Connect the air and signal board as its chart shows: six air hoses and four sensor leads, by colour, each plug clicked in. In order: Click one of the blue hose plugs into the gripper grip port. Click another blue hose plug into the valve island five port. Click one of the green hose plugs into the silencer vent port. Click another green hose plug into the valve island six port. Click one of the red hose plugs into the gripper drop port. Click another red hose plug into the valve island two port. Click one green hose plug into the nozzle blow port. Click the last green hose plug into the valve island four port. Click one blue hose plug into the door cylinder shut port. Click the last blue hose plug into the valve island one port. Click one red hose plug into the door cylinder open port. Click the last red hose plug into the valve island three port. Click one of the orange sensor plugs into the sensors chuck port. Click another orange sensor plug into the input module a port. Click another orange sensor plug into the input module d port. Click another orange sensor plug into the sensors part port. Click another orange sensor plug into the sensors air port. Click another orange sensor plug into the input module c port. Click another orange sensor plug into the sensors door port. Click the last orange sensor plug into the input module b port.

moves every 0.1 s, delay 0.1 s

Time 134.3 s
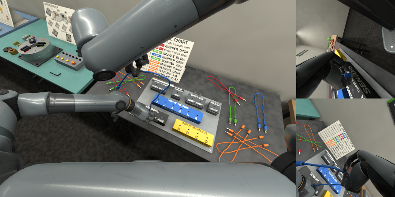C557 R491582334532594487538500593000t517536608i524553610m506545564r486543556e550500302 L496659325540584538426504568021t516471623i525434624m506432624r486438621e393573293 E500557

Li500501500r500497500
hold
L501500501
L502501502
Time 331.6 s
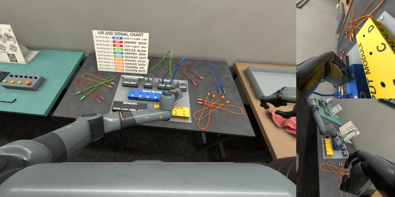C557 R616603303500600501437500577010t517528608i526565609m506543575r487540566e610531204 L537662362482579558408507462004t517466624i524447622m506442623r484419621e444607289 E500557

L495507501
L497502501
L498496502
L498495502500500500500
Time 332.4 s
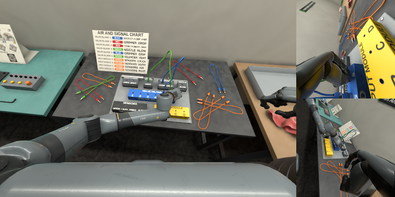C557 R616602303500600501437500577010t517528608i526565609m506543575r487540566e610531204 L536662362487580559407511464005t517465624i524446623m506441624r484419621e442608289 E500557

L498498501t501481494
Lt501486496i500505498m500510495
L498499501t500495499i500502500m500504499
L499500501t500501500i500499500m500499500
Lt500501500r500498500
Lt500502500i500498500m500499500r500497500
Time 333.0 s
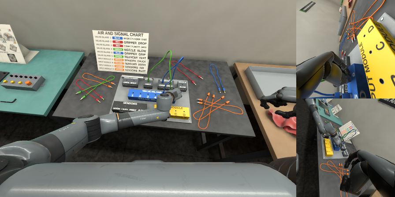C557 R616602303500600501437500577010t517528608i526565609m506543575r487540566e610531204 L536662362487580559407511464006t517466625i524446623m506440625r484419621e442608289 E500557

L499498501t500503499i500497500m500498499r500496500
L500496500t500507499i501493500m500495499r499494500
L501493499499499501500t500508499i501488501m500492499r499494500
L501490498497499502500t500505500i501488501m500494500r500497500
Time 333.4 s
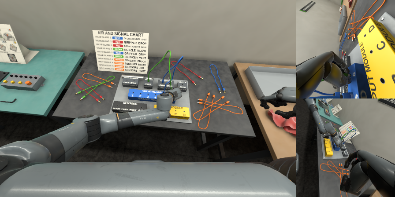C557 R616603303500600501437500577010t517528608i526565609m506543575r487540566e610531204 L536661362486580559407511464013t517469624i525442623m506436624r484415621e442608288 E500557

L502488497496499502500i501494501m500498501r500501500
L502488497496499502500m500502501r500503500
L502489498497499502500r500504500
L502491498m500501500r500505500
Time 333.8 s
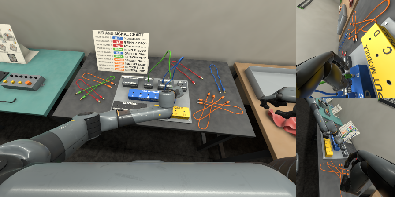C557 R616603303500600501437500577010t517528608i526565609m506543575r487540566e610531204 L537656361483582555408506462026t517474624i525432624m506432625r484413621e442606291 E500557

L501495498499500501500r500505500
Lr500505500
Lr500504500
Lr500504500
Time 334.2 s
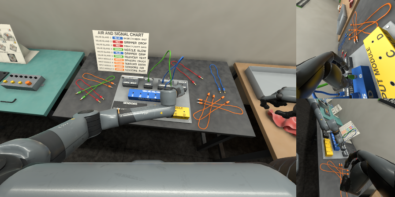C557 R616602303500600501437500577010t517528608i526565609m506543575r487540566e610531204 L537654360482583553408504461025t517474624i525432624m506433625r484419621e442605292 E500557

L500501501r500505500
L499504503r500505500
L498506504500500499500r500505500
L498508505r500505500
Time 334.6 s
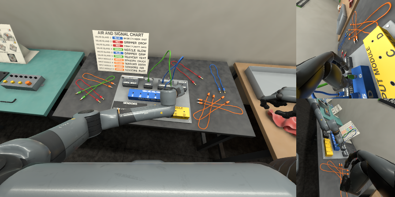C557 R616603303500600501437500577010t517528608i526565609m506543575r487540566e610531204 L537655361481583553408504461025t517474624i525432624m506433625r485424621e443605292 E500557

L497508506r500505500
L498507504r500504500
L499505503r500504500
hold
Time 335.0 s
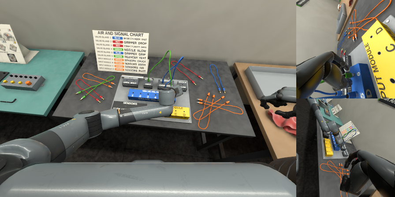C557 R616603303500600501437500577010t517528608i526565609m506543575r487540566e610531204 L536658363482583553408505461025t517474624i525432624m506433625r485430621e443605292 E500557

hold
L500500500
hold
Lt500496500i500501501m500503500r500502500
Lt500494500i500504501m500505500r500505500
Li500504500m500505500
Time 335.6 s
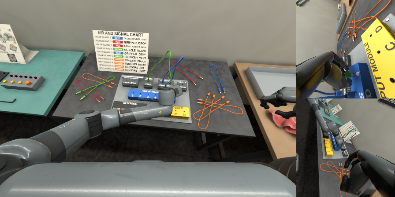C557 R616603303500600501437500577010t517528608i526565609m506543575r487540566e610531204 L536659363482583553408505461024t517474624i525432624m506433625r486433621e443605292 E500557

Lt500494500i499507500m500506500r500505500
Lt500494500i499507500m500506500r500505500
Lt500499500m500506500r500505500
Li500505499m500506499r500505500
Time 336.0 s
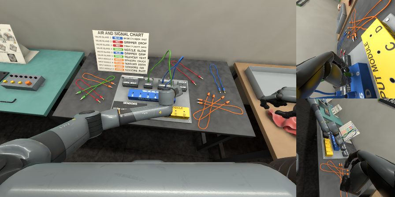C557 R616603303500600501437500577010t517528608i526565609m506543575r487540566e610531204 L536659363482583553408505461011t517467624i525439625m506440625r486439621e443605292 E500557

Lt501490497i500506498m500502499r501507500
Lt503474490i499513495m500504497
Lt505462482i498519492m500507496
Lt506461480i498522490m500510495
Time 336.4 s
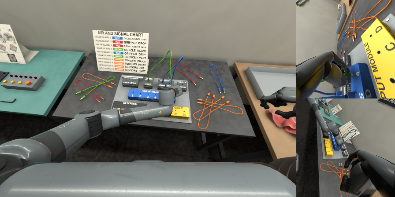C557 R616603303500600501437500577010t517528608i526565609m506543575r487540566e610531204 L536659363482583553408505461007t517466624i525441625m506442625r487446621e443605292 E500557

Lt506464481m500512494
Lt506465482i498523489
hold
hold
